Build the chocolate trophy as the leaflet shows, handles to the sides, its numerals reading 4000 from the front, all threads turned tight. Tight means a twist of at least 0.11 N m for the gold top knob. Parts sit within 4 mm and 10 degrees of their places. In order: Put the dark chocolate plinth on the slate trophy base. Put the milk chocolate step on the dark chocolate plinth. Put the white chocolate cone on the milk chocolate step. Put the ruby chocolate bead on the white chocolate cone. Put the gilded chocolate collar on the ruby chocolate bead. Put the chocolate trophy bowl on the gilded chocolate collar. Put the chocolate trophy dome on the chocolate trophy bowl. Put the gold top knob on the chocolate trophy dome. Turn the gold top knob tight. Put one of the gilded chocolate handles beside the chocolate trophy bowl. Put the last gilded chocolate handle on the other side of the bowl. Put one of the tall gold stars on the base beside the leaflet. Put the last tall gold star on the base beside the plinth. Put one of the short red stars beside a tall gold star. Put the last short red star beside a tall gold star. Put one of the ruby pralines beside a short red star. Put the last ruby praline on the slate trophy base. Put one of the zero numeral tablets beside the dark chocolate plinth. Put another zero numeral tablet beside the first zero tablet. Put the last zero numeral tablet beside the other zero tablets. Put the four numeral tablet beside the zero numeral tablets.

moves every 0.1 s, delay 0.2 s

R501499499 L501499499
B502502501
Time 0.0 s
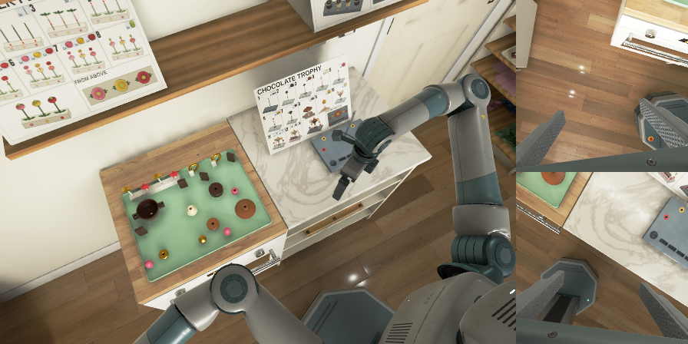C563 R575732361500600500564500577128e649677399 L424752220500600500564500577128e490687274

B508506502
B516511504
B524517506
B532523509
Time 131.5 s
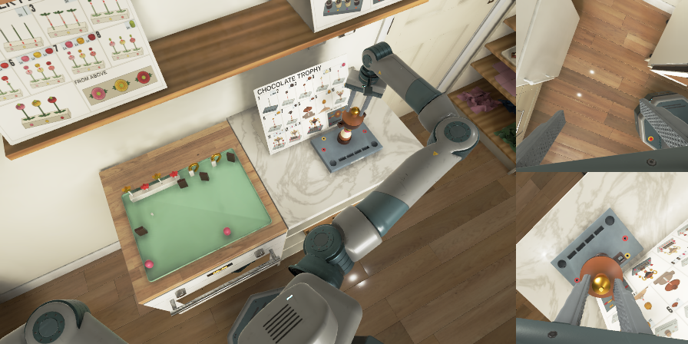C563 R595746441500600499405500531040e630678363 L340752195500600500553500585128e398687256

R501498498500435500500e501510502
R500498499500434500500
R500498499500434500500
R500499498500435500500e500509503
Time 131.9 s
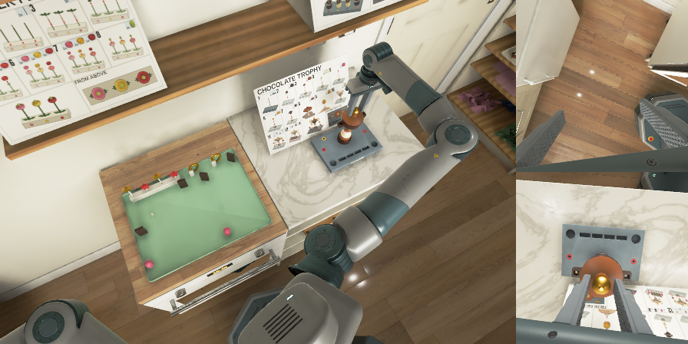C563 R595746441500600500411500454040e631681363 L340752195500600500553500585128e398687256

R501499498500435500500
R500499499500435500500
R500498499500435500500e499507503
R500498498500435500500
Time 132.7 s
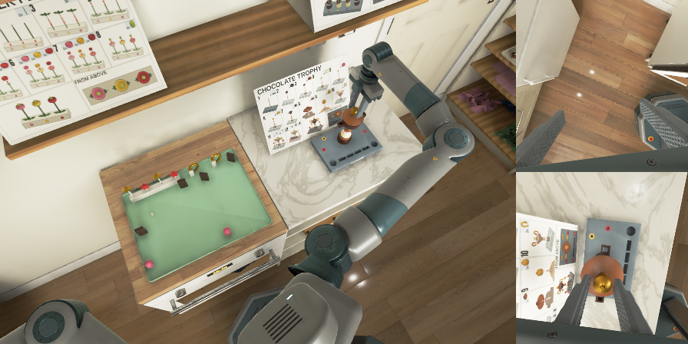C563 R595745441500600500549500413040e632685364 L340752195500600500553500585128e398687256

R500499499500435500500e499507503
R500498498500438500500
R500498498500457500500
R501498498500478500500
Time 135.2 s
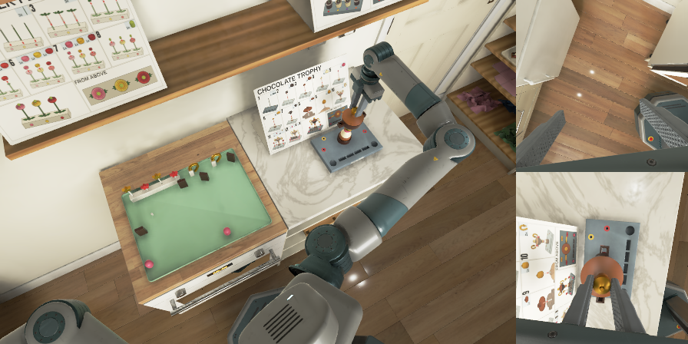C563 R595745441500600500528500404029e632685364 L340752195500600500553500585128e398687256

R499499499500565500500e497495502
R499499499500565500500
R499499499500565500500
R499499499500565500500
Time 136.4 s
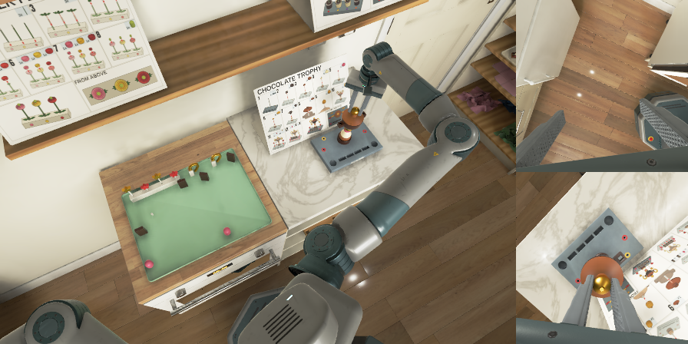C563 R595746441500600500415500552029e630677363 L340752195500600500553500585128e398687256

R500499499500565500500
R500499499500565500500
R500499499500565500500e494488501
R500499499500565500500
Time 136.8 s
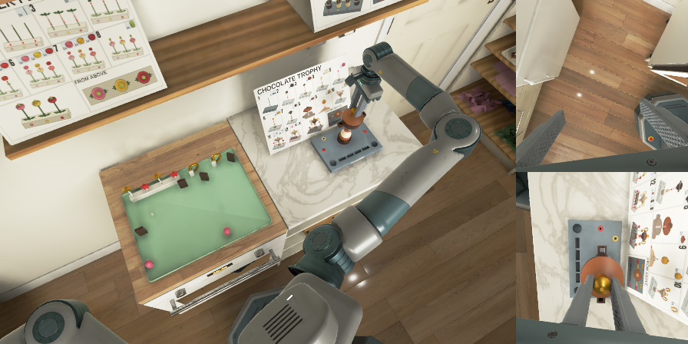C563 R595746441500600500478500597029e629673363 L340752195500600500553500585128e398687256

R500499499500562500500
R500499498500543500500e495492501
R500499498500522500500
hold
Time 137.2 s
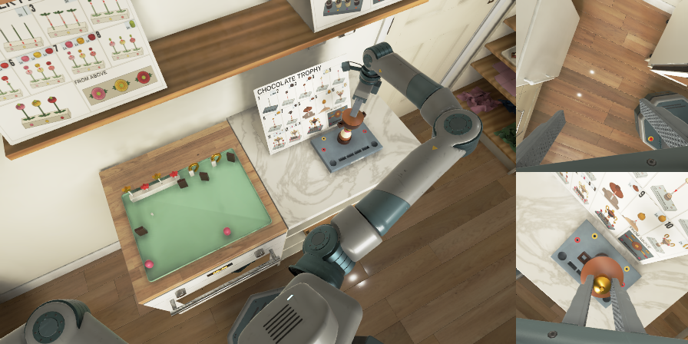C563 R595746441500600500554500584029e627667362 L340752195500600500553500585128e398687256

hold
hold
R500499498500500500511
hold
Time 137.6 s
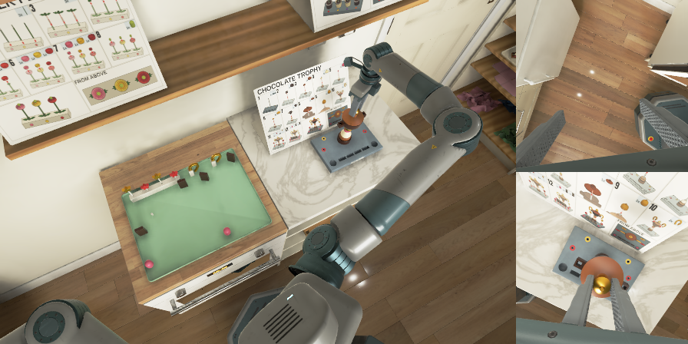C563 R595746441500600500569500573029e627667362 L340752195500600500553500585128e398687256

hold
hold
R501498499500496500500
R501498499500478500500
R501498499500457500500
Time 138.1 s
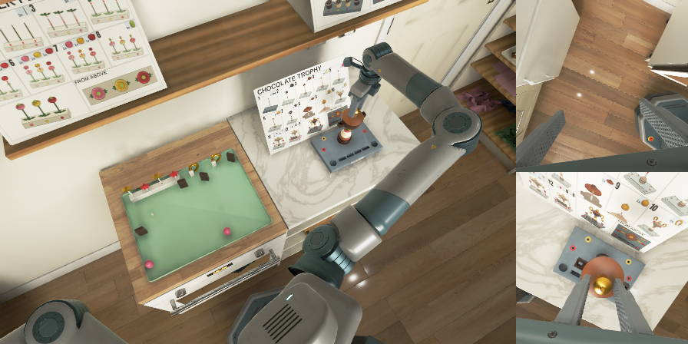C563 R595746441500600500569500573040e627667362 L340752195500600500553500585128e398687256

R501499498500442500500e505516503
R501499498501436500500
R500499498501435500500
R500499499500435500500
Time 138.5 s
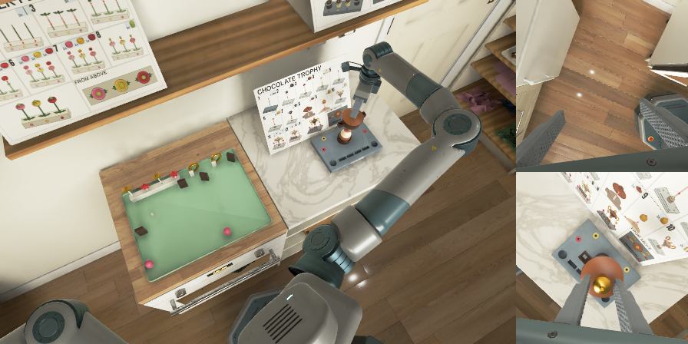C563 R595746441500600500533501594040e628669362 L340752195500600500553500585128e398687256

R500499499500435500500e502514504
R500499499500435500500
R500499498501435500500
R501498498501435500500e502513504
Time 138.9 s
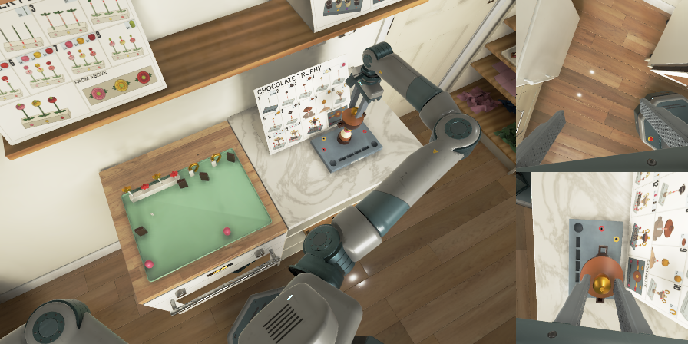C563 R595746441500600499456500590040e629674363 L340752195500600500553500585128e398687256

R500498498500435500500
R500499498500435500500
R500499499500435500500
R501499499500435500500e501510502
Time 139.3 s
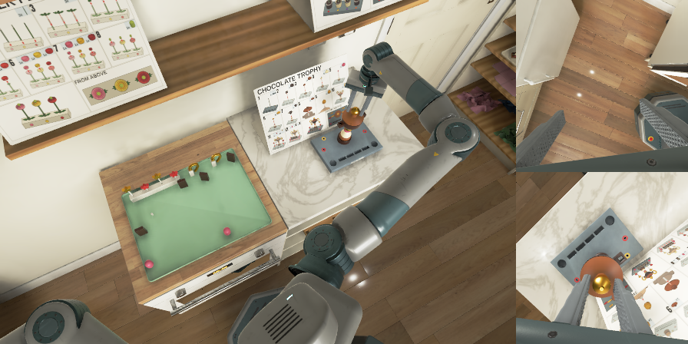C563 R595746441500600500405500531040e631678363 L340752195500600500553500585128e398687256

R501498498500435500500
R501499498500435500500
R500499498500434500500e500510503
R500499499500434500500
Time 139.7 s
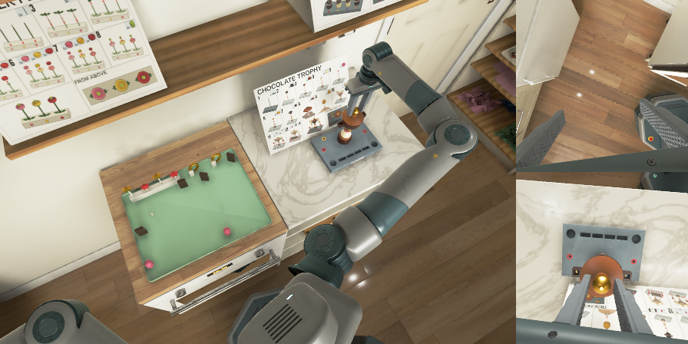C563 R595746441500600500412500453040e631681363 L340752195500600500553500585128e398687256

R500498499500435501500
R500498499500435500500e500507502
R500499498500435500500
R500499498500435500500
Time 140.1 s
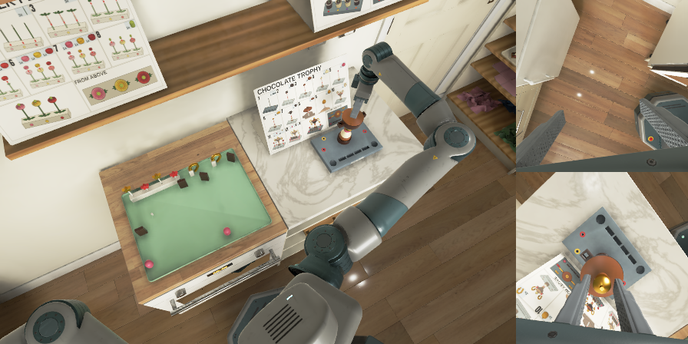C563 R595746441500600500472500404040e632684364 L340752195500600500553500585128e398687256

R501499499500435500500e500508502
R501499499500435500500
R501499499500435500500
R501499498500435500500e499507503
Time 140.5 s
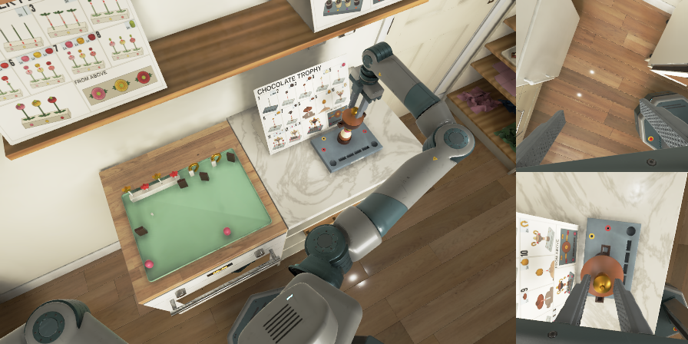C563 R595746441500600500549500413040e632686364 L340752195500600500553500585128e398687256

R500498498500435500500
R500498498500438500500
R500498499500457500500
R500499499500478500500
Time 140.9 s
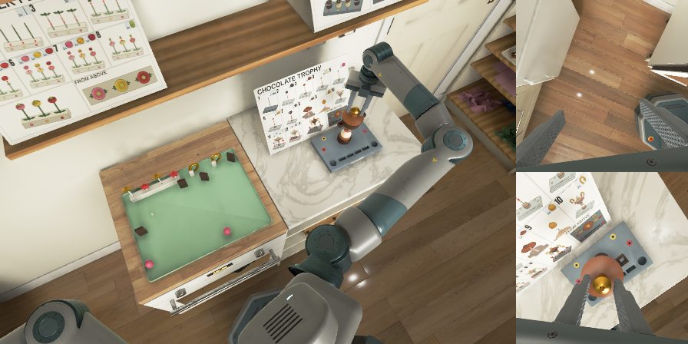C563 R595746441500600500597500475040e632688364 L340752195500600500553500585128e398687256

hold
R501499498500499500496
hold
R501498498500500500496
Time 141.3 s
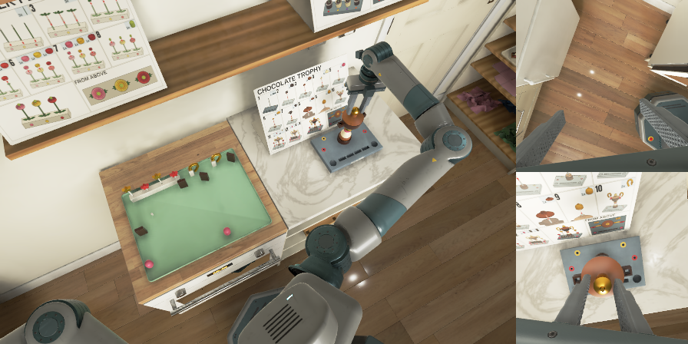C563 R595746441500600500599500513040e632688365 L340752195500600500553500585128e398687256

hold
R500498499501500500496
R500499499
R500499499500500500496
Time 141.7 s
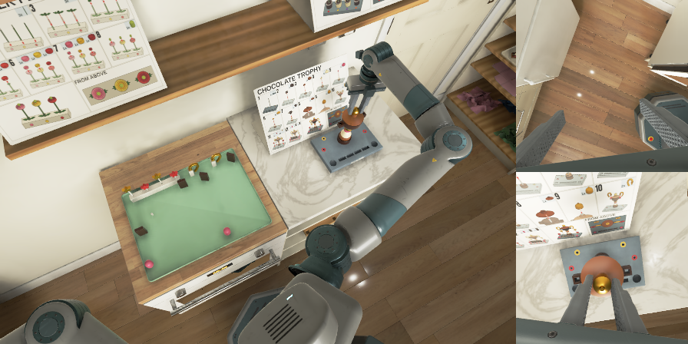C563 R595746441500600499599500513032e632688365 L340752195500600500553500585128e398687256

hold
R500499498500504500496
R500499499500523500505e499501501
R500499499500544500500
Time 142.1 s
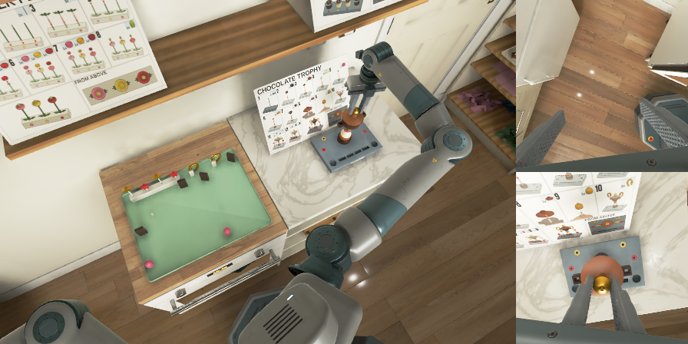C563 R595746441500600500599500513029e632688365 L340752195500600500553500585128e398687256

R500499499500558500500e499499501
R500499499500563500500
R500499499500565500500
R500499498500565500500e499496500
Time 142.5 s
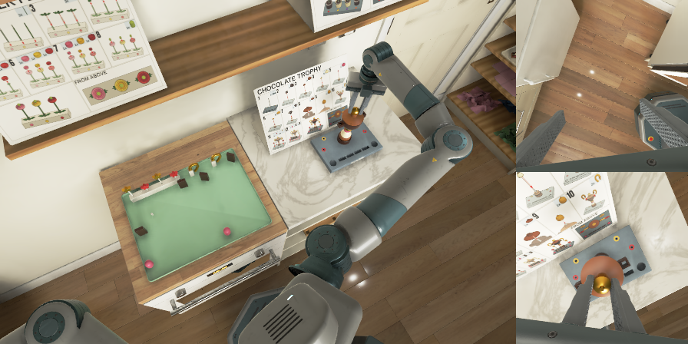C563 R595746441500600500596500471029e632688365 L340752195500600500553500585128e398687256

R500499498500565500500
R500499498500565500500
R500499498500565500500e498495501
R500499498500565500500
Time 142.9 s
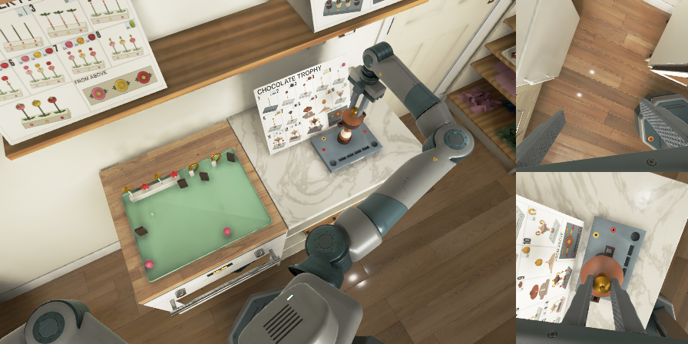C563 R595746441500600500546500411029e632686364 L340752195500600500553500585128e398687256

R500499499500565500500
R500499499500565500500e498495501
R500499499500566500500
R500499499499566500500
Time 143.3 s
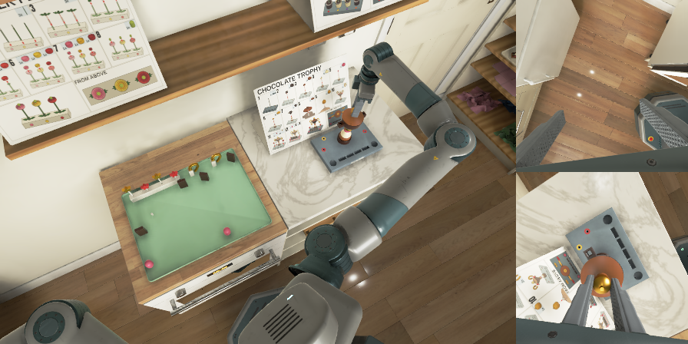C563 R595746441500600500469500405029e632684364 L340752195500600500553500585128e398687256

R500499499499565500500e497494501
R500499499500565500500
R500499499500565500500
R500499499500565500500e497493501
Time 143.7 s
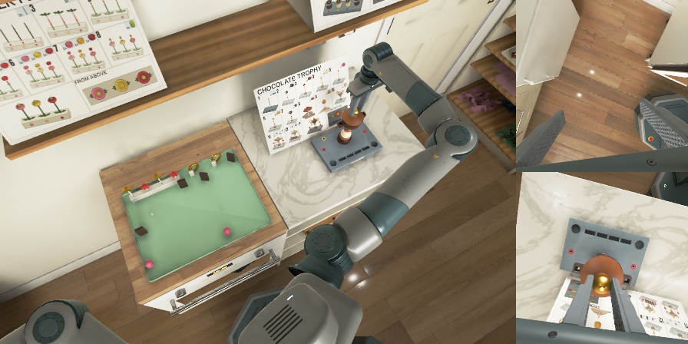C563 R595746441500600500410500456029e631681364 L340752195500600500553500585128e398687256

R500499499500565500500
R500499499500565500500
R500499499500565500500e496490501
R500499499500565500500
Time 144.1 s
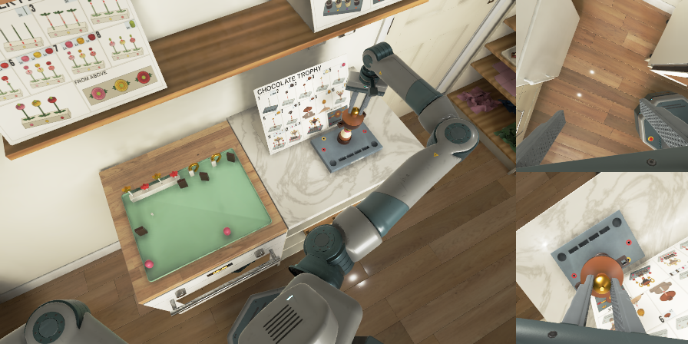C563 R595746441500600500406500534029e631678363 L340752195500600500553500585128e398687256

R500499499500565500500e496491501
R500499499500565500500
R500499499500566500500
R500499499500566500500e494488501
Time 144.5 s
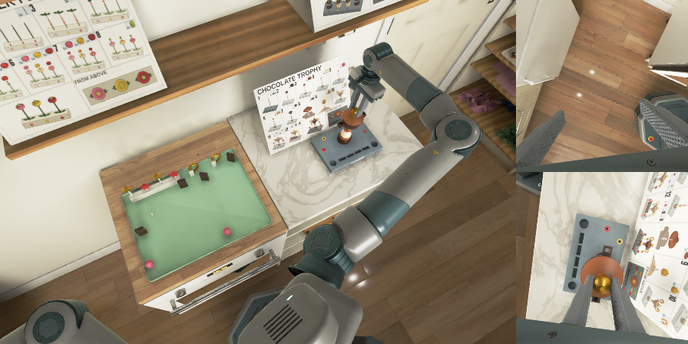C563 R595746441500600500459500591029e629674363 L340752195500600500553500585128e398687256

R500499499500565500500
R500499499500561500500
R500499499500543500500
hold
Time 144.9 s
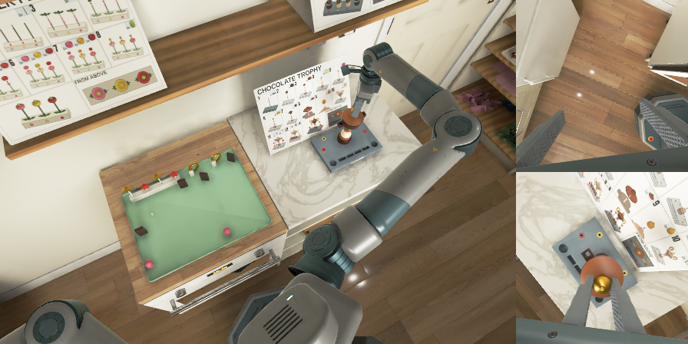C563 R595746441500600500537500593029e628670362 L340752195500600500553500585128e398687256

R500499499500507500500
hold
hold
R500499499500499500511
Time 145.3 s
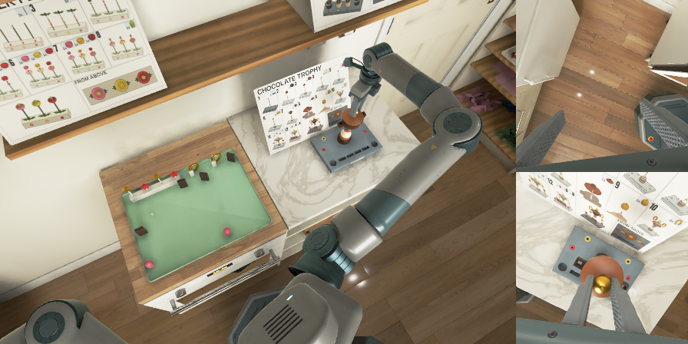C563 R595746441500600500569500572029e627666362 L340752195500600500553500585128e398687256

hold
R500499498
Re501504502
R501498498500496500500
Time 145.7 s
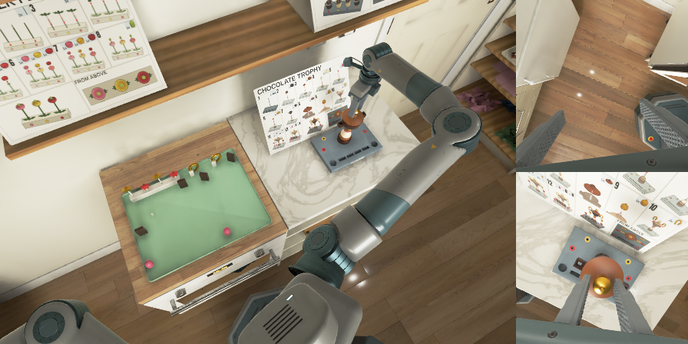C563 R595746441500600500569500572040e626666362 L340752195500600500553500585128e398687256

R501499498500478500500
R501499498500457500500
R500499498500442500500e504515503
R500499499500436500500
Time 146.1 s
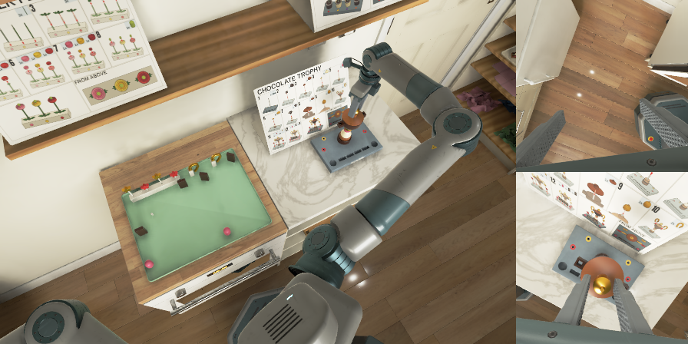C563 R595746441500600500563500578040e627668362 L340752195500600500553500585128e398686256

R500499499500435500500
R500499499500435500500e503514503
R501498498500435500500
R501498498501435500500
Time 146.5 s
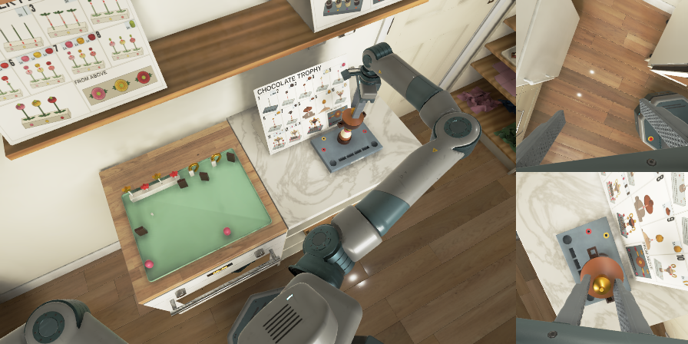C563 R595746441500600500494500600040e629672363 L340752195500600500553500585128e398687256

R501499498501435500500e503513502
R500499498500435500500
R500499499500435500500
R500499499500435500500e500510504
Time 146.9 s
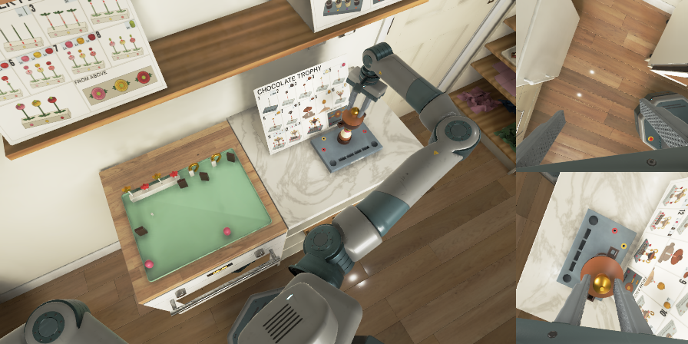C563 R595746441500600500424500565040e630676363 L340752195500600500553500585128e398687256

R500499499500435500500
R500498498500435500500
R501498498500435500500e501512503
R501499498500435501500
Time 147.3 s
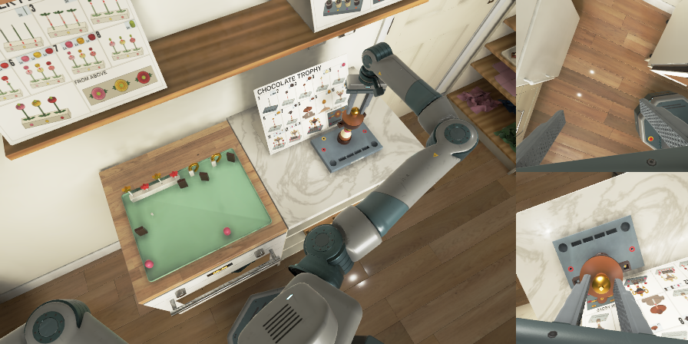C563 R595746441500600500400500491040e631680363 L340752195500600500553500585128e398687256

R500499499500435501500
R501499499500435500500
R500499499500435500500e499507503
R500499498500435500500
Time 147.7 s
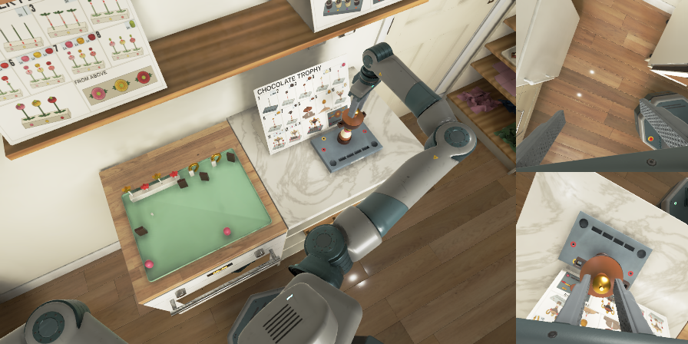C563 R595746441500600500437499423040e632683364 L340752195500600500553500585128e398687256

R500498498500435500500
R501498498500434500500e500508502
R501498498500434500500
R500499499500435500500
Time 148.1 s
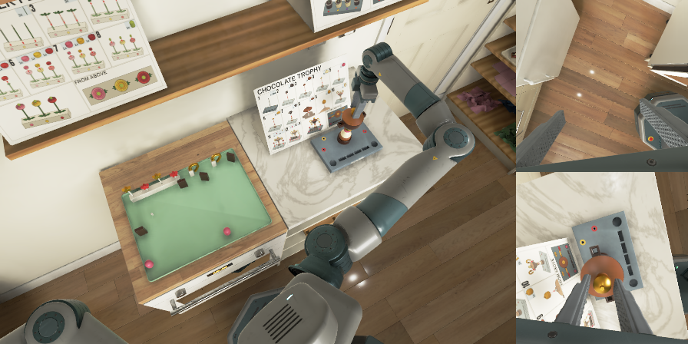C563 R595746441500600500511500401040e632685364 L340752195500600500553500585128e398687256

R500499499500435500500e499507503
R500499499500435500500
R500499498500435500500
R501499498500439500500e499505502
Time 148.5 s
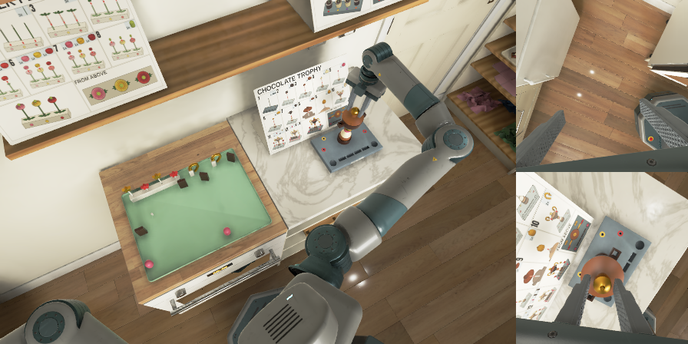C563 R595746441500600500579500439040e632687364 L340752195500600500553500585128e398687256

R500499498500457500500
R500498499500478500500
R500498499
R501498499500499500496
